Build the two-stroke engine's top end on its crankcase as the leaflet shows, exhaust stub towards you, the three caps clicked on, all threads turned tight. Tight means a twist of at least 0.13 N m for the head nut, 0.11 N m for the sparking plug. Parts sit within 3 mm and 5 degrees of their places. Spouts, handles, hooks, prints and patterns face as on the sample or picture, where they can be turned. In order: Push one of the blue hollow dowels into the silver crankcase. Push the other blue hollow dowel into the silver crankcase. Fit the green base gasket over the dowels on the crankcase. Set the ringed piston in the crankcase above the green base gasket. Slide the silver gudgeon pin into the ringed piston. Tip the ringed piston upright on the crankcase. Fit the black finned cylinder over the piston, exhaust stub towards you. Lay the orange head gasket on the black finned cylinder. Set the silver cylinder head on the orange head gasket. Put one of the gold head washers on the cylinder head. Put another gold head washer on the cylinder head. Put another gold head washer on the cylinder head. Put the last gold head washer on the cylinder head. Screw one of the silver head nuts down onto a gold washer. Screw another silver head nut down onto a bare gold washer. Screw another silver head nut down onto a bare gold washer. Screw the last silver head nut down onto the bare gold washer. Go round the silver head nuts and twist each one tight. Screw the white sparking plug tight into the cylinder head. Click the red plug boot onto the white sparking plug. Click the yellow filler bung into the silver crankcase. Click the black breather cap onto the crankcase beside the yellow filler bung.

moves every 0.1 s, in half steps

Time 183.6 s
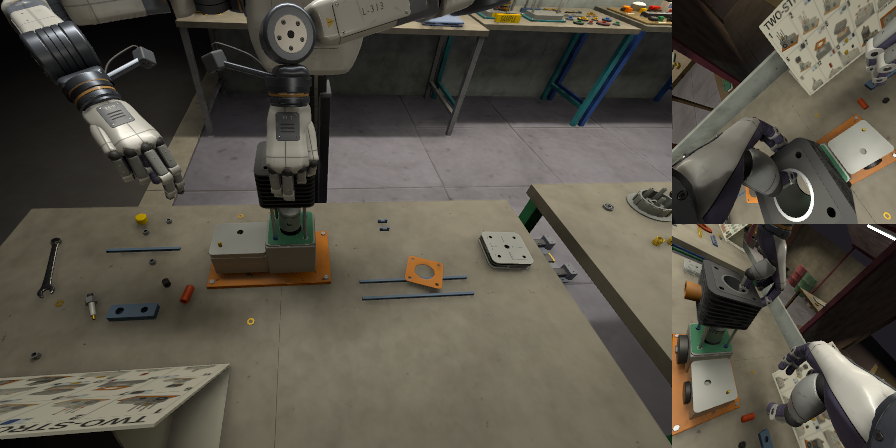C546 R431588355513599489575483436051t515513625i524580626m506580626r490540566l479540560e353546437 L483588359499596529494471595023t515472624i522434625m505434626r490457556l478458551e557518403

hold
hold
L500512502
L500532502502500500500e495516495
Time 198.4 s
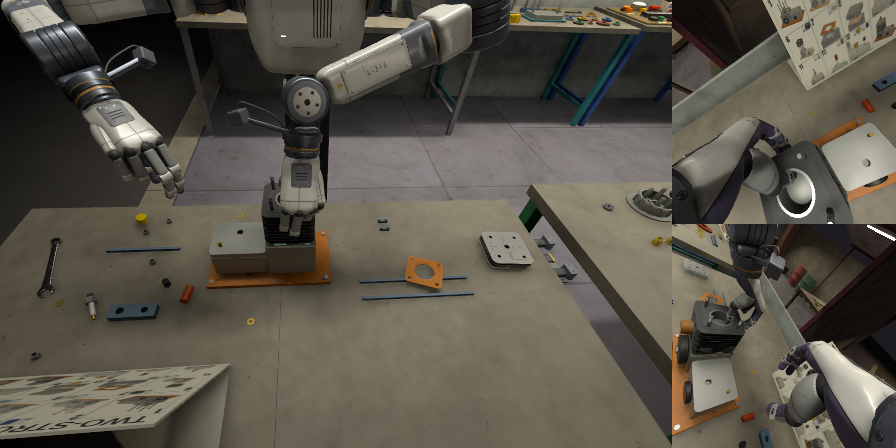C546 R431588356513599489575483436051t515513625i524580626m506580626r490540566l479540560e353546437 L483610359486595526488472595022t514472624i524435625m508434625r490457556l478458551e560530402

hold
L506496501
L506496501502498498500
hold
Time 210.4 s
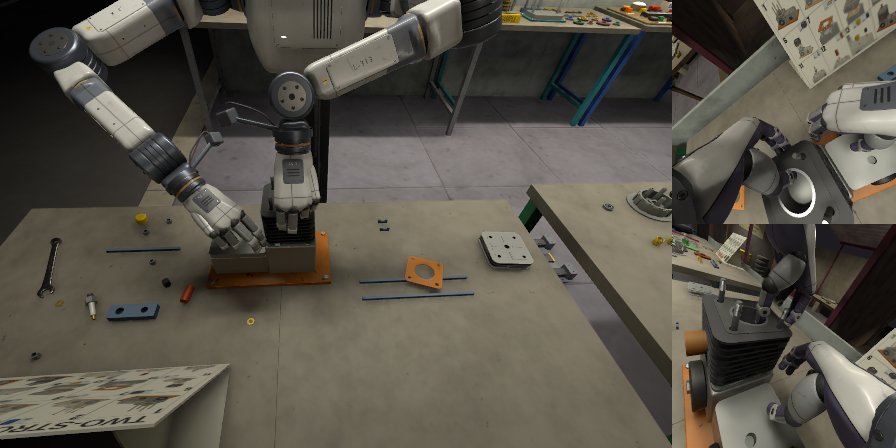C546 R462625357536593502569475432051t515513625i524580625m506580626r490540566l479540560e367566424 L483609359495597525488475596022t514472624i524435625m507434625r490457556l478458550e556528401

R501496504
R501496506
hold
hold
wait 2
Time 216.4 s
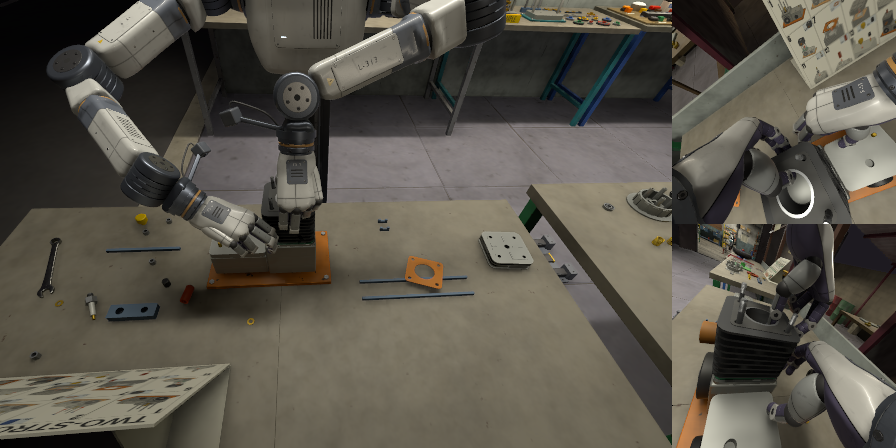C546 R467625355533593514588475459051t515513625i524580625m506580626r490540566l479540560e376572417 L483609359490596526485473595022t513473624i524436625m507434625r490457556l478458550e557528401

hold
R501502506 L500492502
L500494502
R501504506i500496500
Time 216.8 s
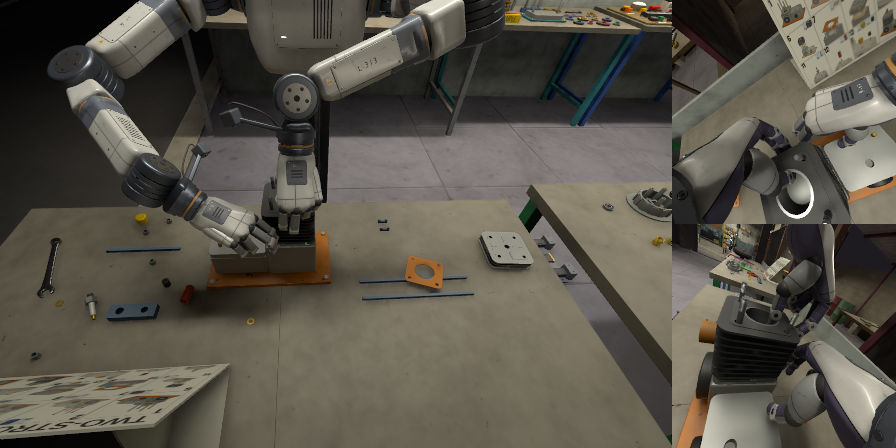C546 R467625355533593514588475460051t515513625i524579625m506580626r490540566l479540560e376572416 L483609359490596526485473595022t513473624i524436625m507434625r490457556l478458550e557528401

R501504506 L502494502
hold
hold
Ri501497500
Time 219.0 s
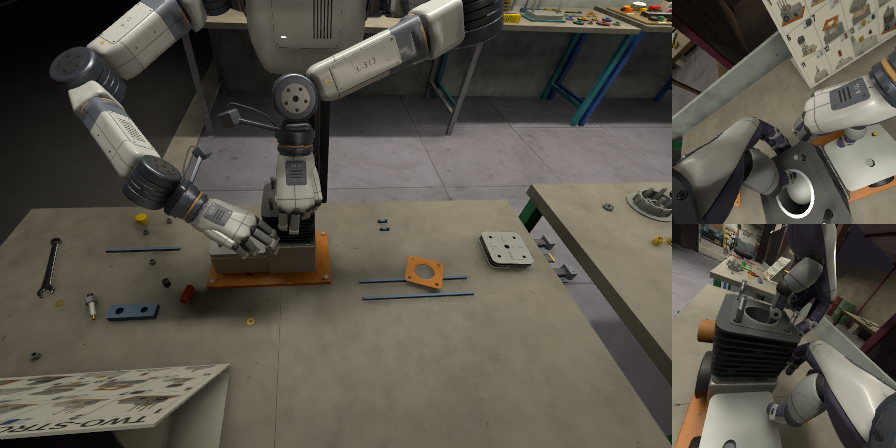C546 R467626355533593514588475460051t515513625i524579625m506580626r490540566l479540560e377572416 L483609359491596526485473595022t513473624i524436625m507434625r490457556l478458550e556528401

hold
hold
hold
Ri500500501 L502490500500500500500
hold
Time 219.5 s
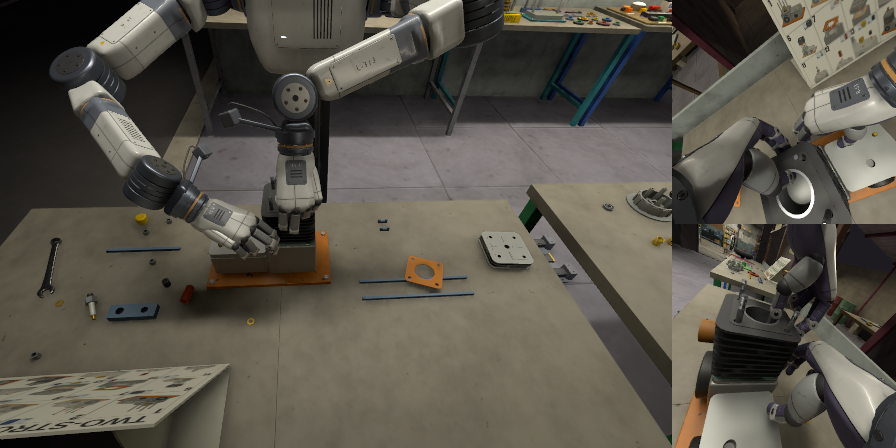C546 R467626355533593514588475460051t515513625i524580625m506580626r490540566l479540560e377572416 L483609359491596525485474595022t513473624i524436625m507434625r490457556l478458550e556528401

R500498502
hold
hold
L502492502500500502500
Ri500499500 L500492502
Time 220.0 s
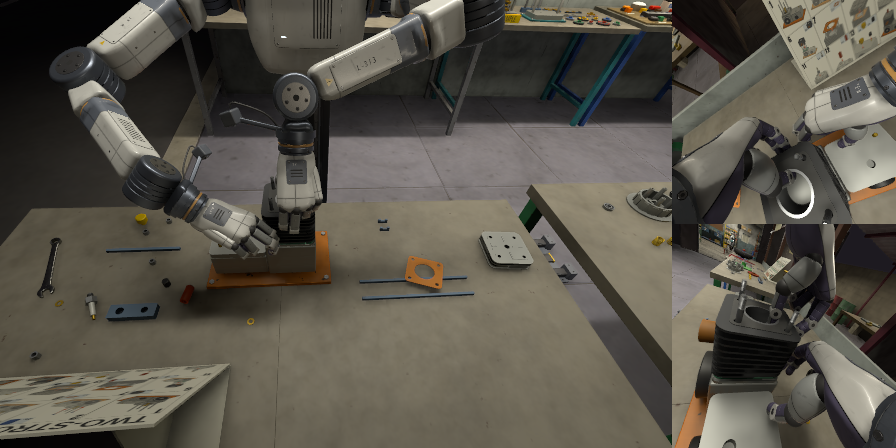C546 R467626355533593514588475460051t515513625i524580626m506580626r490540566l479540560e377572416 L483609359491597524485474596022t513473624i524436625m507434625r490457556l478458550e557528401

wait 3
L500494500
L500496500
L500498502
L502500502
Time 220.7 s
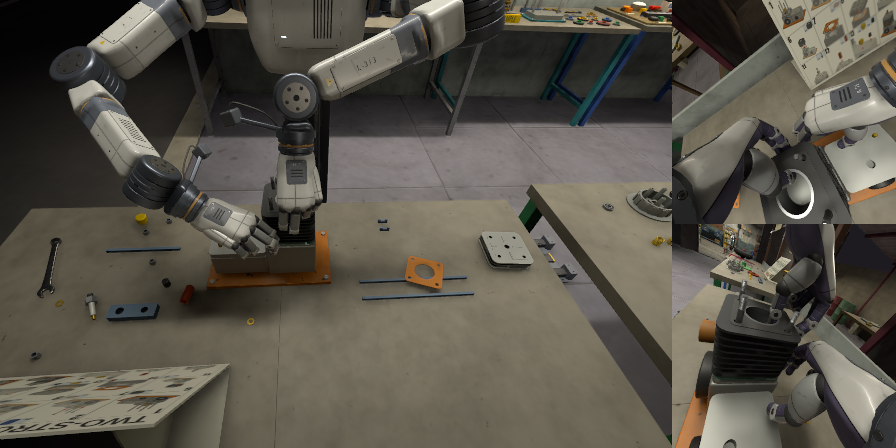C546 R467626355533593514588475460051t515513625i523580626m506580626r490540566l479540560e377572416 L483609359491597524485475596022t513473624i524436625m507435625r490457556l478458550e557528401

L502502502
L502504502
L500506502
Ri501499500
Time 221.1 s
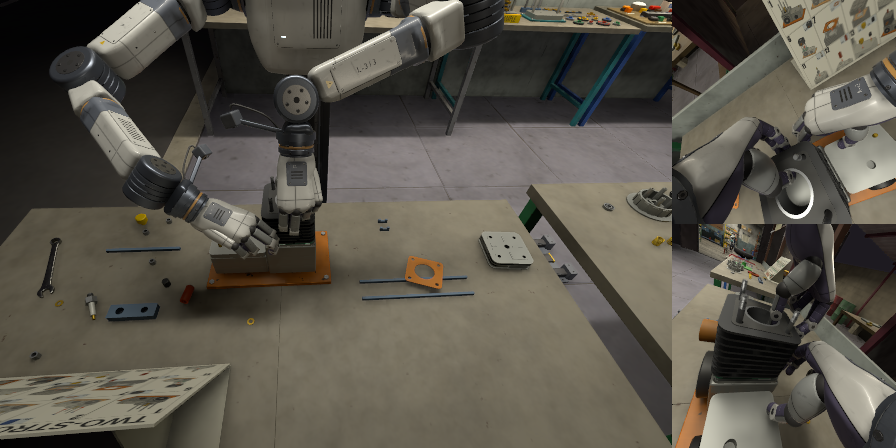C546 R467626355533593514588475460051t515513625i523580626m506580626r490540566l479540560e377572416 L483610359491597524485475596022t513472624i524436625m507435625r490457556l478458550e557529401

R500498500
hold
Ri501499499
hold
R500498498 L500502500
L498500498
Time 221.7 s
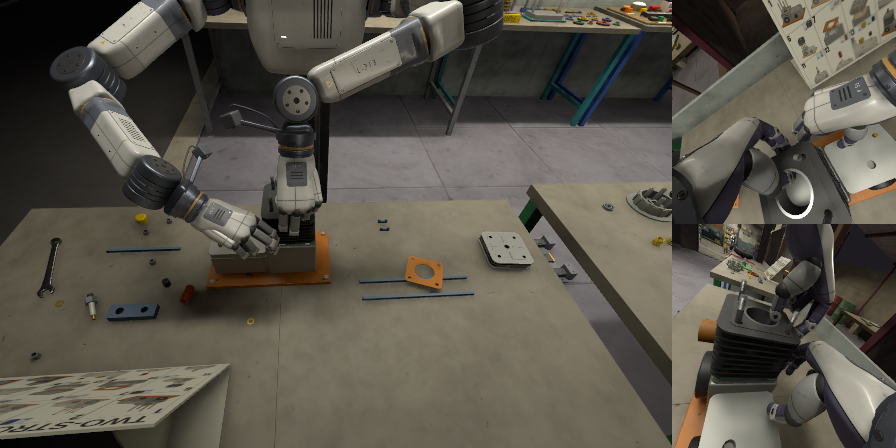C546 R467626355533593514588475460051t515513625i524579625m506580626r490540566l479540560e377572416 L483610359491596525485474596022t513472624i524436625m507435625r490457556l478458550e557529401

R501498496 L499498496500498502500
R499498494 L499496496
R499498494i499500501 L499496496500498502500
Ri499501501 L499494496498496502500
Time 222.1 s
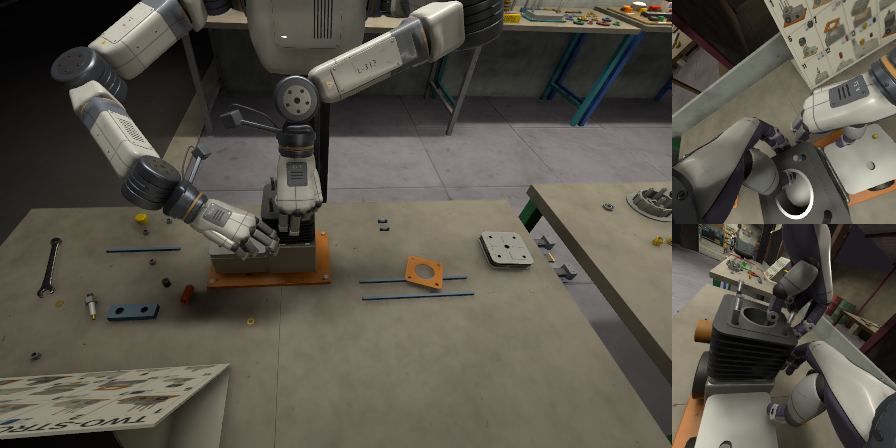C546 R467626354533593514588475460051t515513625i524579625m506580626r490540566l479540560e378572415 L482610358489596524484474595022t513473624i524437625m507435625r490457556l478458550e557529401

L499492496497498504500
hold
hold
R500500500
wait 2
R498502498
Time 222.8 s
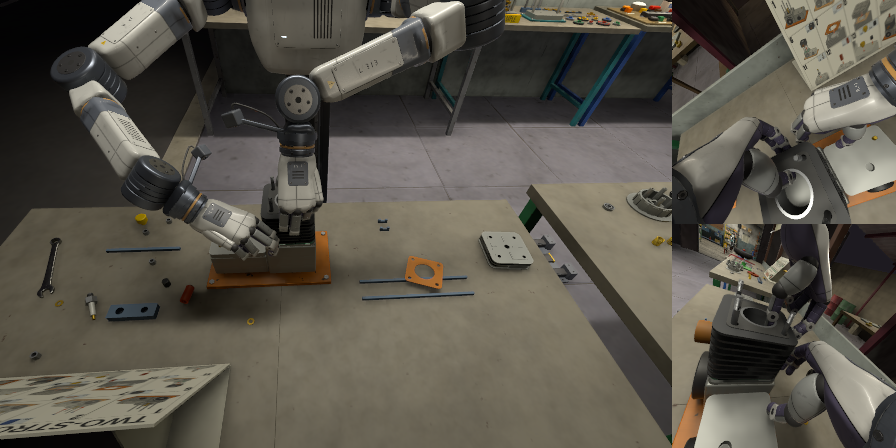C546 R467626354533593514588475460051t515513625i524580626m506580626r490540566l479540560e378572415 L482610358488597523484475596022t513473624i524437625m507435625r490457556l478458550e557529401

hold
hold
hold
L499492496497498504500
L499490496495498505500
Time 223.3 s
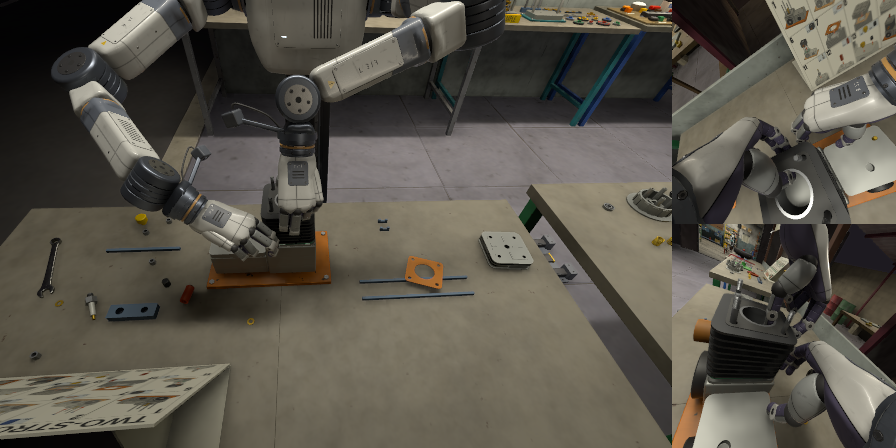C546 R467626354533593514588475460051t515513625i524580626m506580626r490540566l479540560e378572415 L482610358488597523484475596022t513473624i524437625m507435625r490457556l478458550e558529401

hold
R500500500
hold
hold
L499490496497498504500
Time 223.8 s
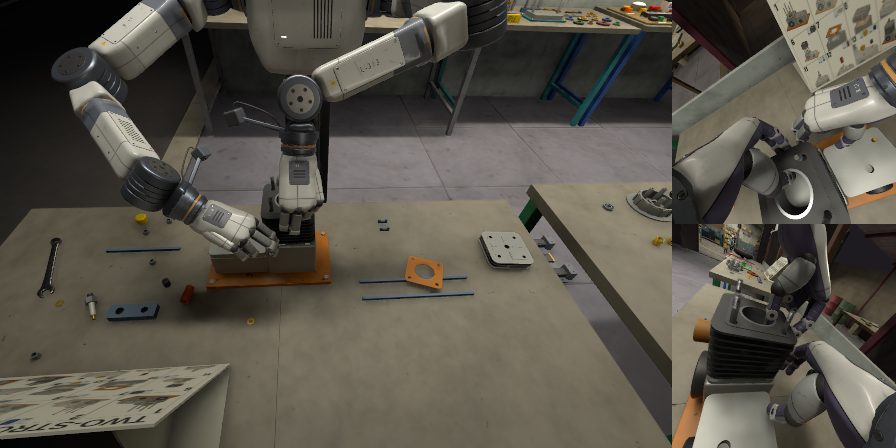C546 R467626354533593514588475460051t515513625i524580626m506580626r490540566l479540560e378572415 L482610358486597522484476596022t513473624i524437625m507435625r490456556l478458550e558529401

L499490496497498506500
L499488496497500506500
hold
L499490496
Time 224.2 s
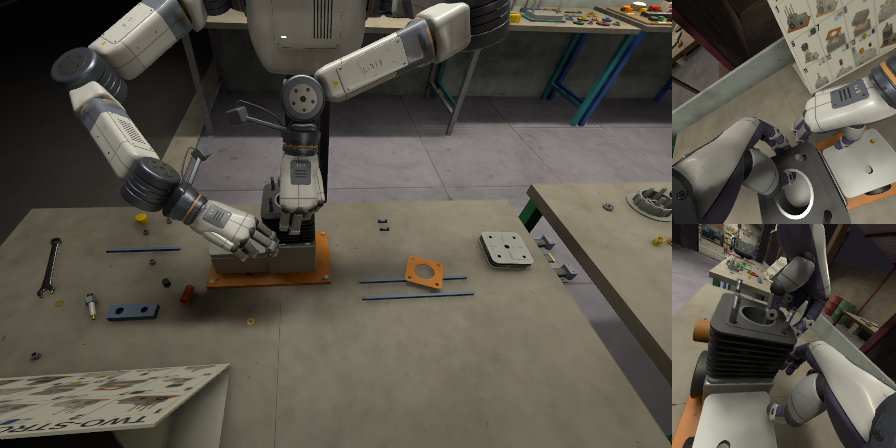C546 R467626353533593514588475460051t515513625i524580626m506580626r490540566l479540560e378572415 L482610358484597521484477596021t512473624i524437625m507435625r490456556l478458550e560530402

L499490496498498502500t508460482m498518492
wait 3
L497488495498498502500
hold
hold
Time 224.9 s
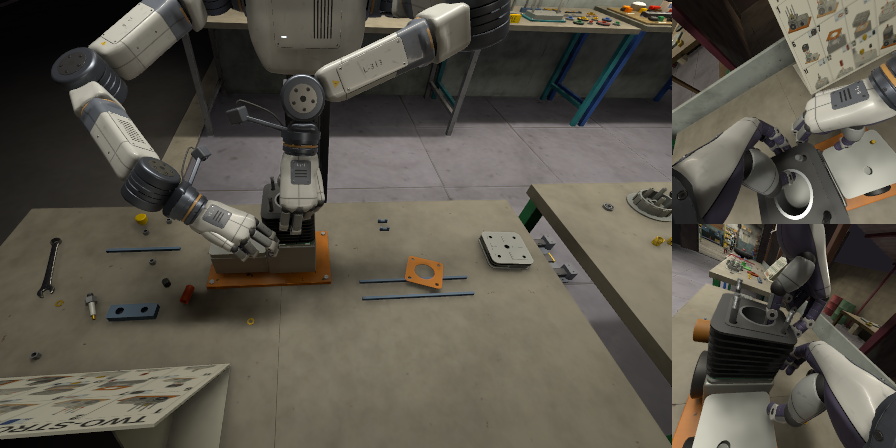C546 R467626353533593514588475460051t515513625i524580626m506580626r490540566l479540560e378572415 L482610358484597521484477596022t512473624i524437625m505435625r490456556l478458550e560530402

L497488495
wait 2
L497488495500498502500
L497486495
L495486495499498504500
hold
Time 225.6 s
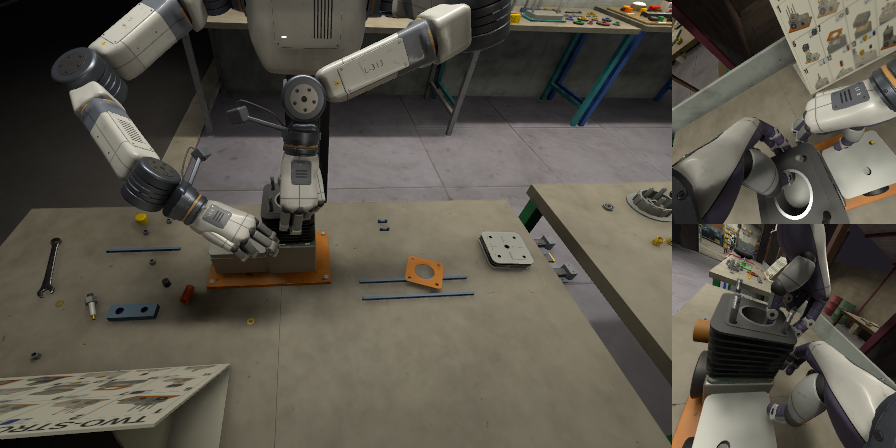C546 R467626353533593514588475460051t515513625i524580626m506580626r490540566l479540560e378572415 L482610358483596521484476596022t511473624i524437625m505435625r490456556l478458550e560530402

hold
L495484495
L495482495
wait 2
R499498506 L497484495500500502500
R498498510 L497484495500502502500
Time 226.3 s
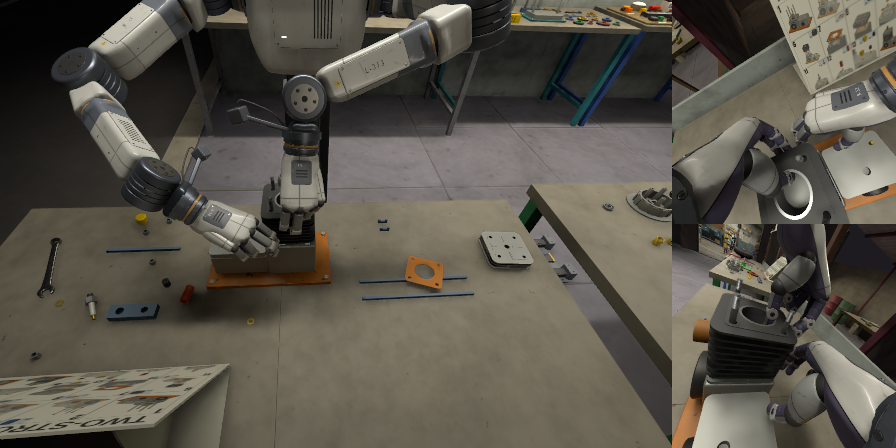C546 R467626354533593514588475460051t515513625i524580626m506580626r490540566l479540560e378572415 L482610358482596521484476596022t511473624i523437625m505435625r490456556l478458550e560530402

R498500510
R499500506 L497486495498502502500
R497500506
hold
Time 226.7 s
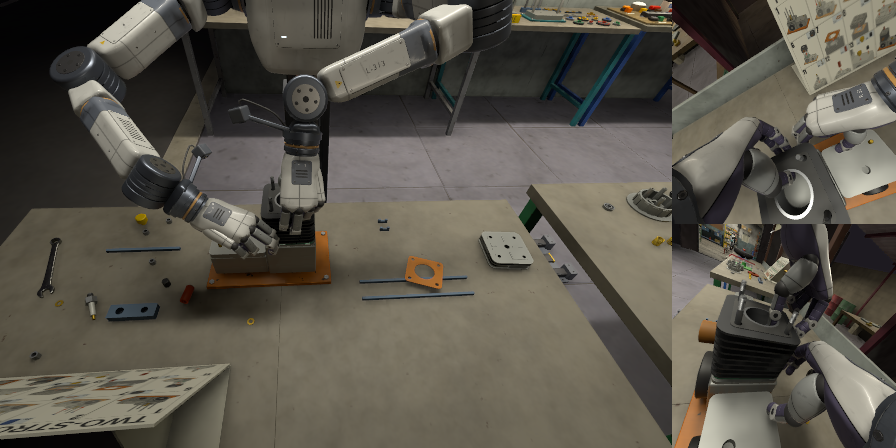C546 R467626355532594514588475460052t515513625i523580626m506580626r490540566l479540560e377572416 L482610358482596521485476596022t512473624i524437625m505435625r490457556l478458550e561530402

R495500503
R495500503
R495500503
R496500501i501497500e498494500
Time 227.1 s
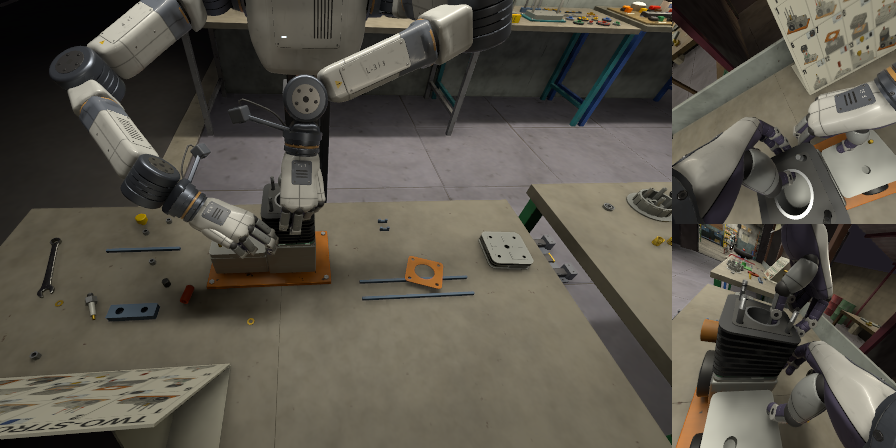C546 R466626355533593514588475460052t515513625i523582626m506580626r490540566l479540560e376572417 L482610358482596521485476596022t512473624i524437625m505435625r490457556l478458550e561530402

R496500501e498494498
Ri500496500
Ri500496499
Ri500495499
hold
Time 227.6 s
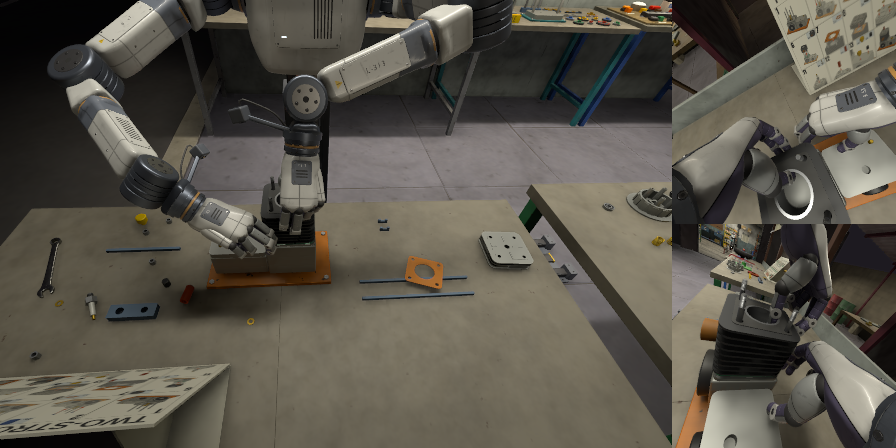C546 R466626355533593514588475460052t515513625i524580625m506580626r490540566l479540560e376572416 L482610358482596521486476596022t512473624i524437625m505435625r490457556l478458550e561530402

R498498500 L497486495500496502500
R499498496 L497488495500494502500
R496496487 L499490496498492502500
R495494485
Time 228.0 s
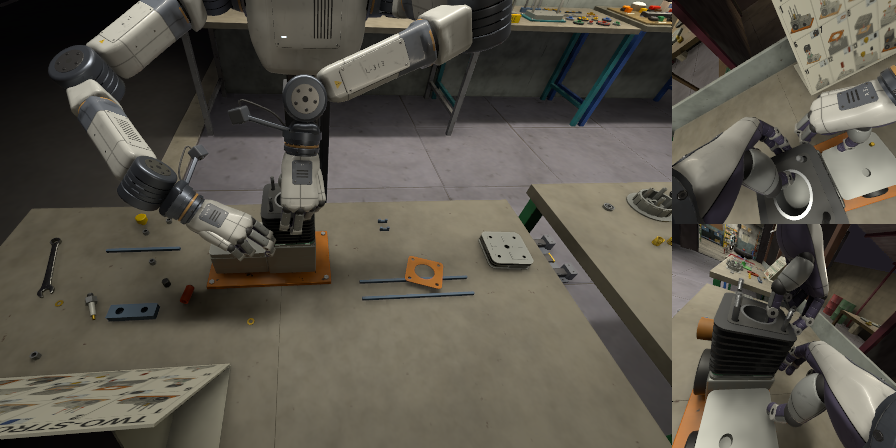C546 R466626354532593514588475460050t515513625i524578625m506580626r490540566l479540560e377572416 L482610358481596520483476596022t511473624i523438625m505435625r490456556l478458550e561530402

R496496489i500501501 L498492498498496502500e496492499
Ri500502501 L500496498496496501500e498492500
L500498500496498501500e498496500
Ri500501500 L502500502496500501500
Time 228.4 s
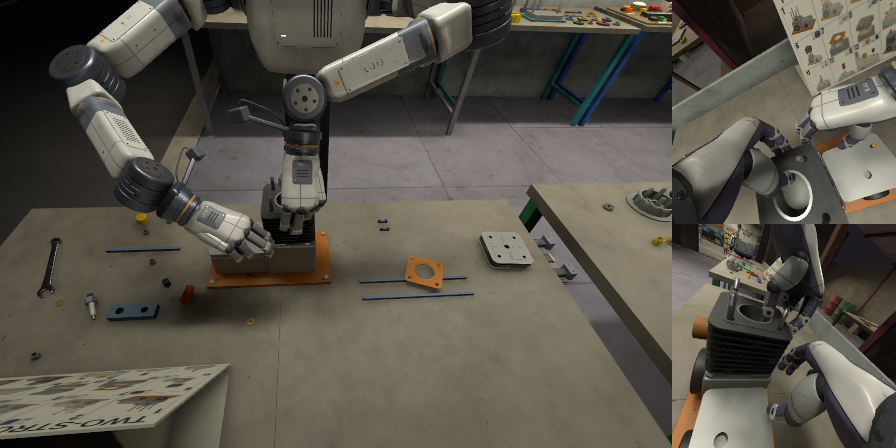C546 R465626353533593514588475460051t515513625i524579626m506580626r490540566l479540560e378571415 L482610358481596519482478596021t511473624i523438624m505436625r490456556l478458550e560529402

L502502502
L502504502498498500500t510459481
L502504502498498500500
hold
hold
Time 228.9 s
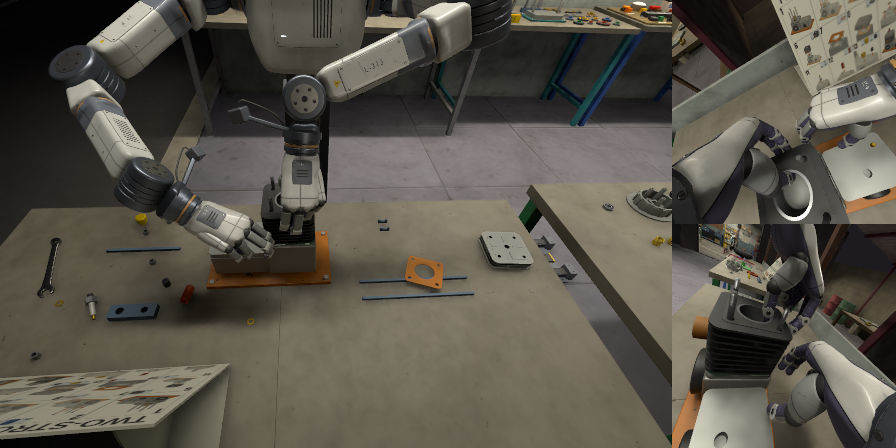C546 R465625352533593514588475460051t515513625i524580626m506580626r490540566l479540560e377571415 L482610358482596519483478596021t511474624i523438624m505436625r490456556l478458550e560529402

Lt505478493i498509497m500509496
Lt499500500i500501500m500501500r500500501
Lt500502500i500498500m500498500r500500501
Lt500503500i500496500m500496500r500500501
Lt502509499i500489500m500489500r500501502l500501501
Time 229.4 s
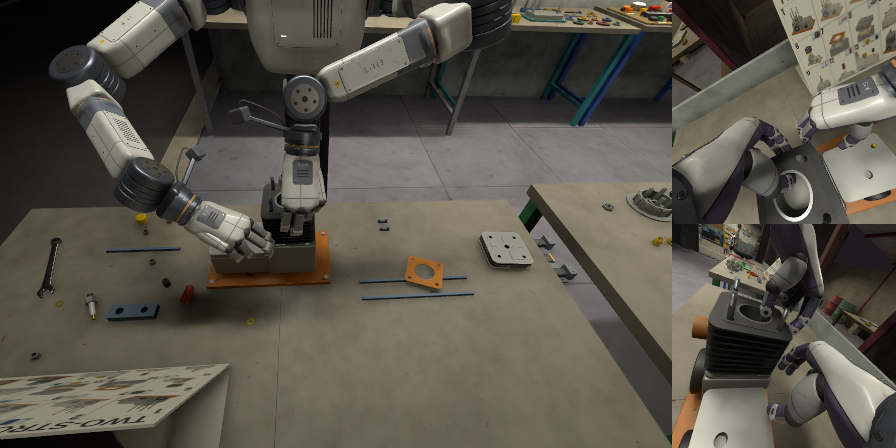C546 R465625352533593514588475460051t515513625i524580626m506580626r490540566l479540560e378572415 L482610358481597518482478596027t511477624i523436625m505433625r490456556l478458551e560530402

Lt503508499i500489500r500504504l500502505
Lt503504500i500494501m501496500r499502506l500501504
Lt502499501r499503509l501502504
Lr499502508l501501504
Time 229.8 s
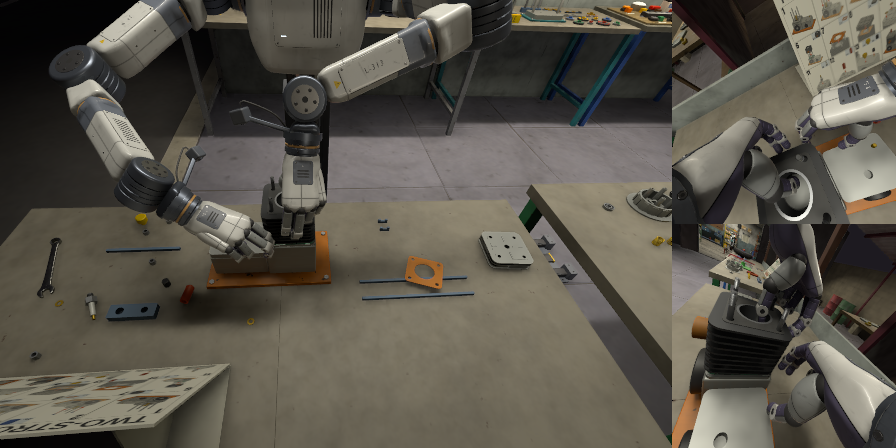C546 R465625352533593514588475460051t515513625i524580626m506580626r490540566l479540560e378572415 L482610358481597518482479596042t514483624i523426626m506426625r490459565l479461556e561530402

Lt501498500r500502507l501501504
Li500499500l500500502
Lt500499500l500500501
Ll500500501
R485488493500502500500 L498480502
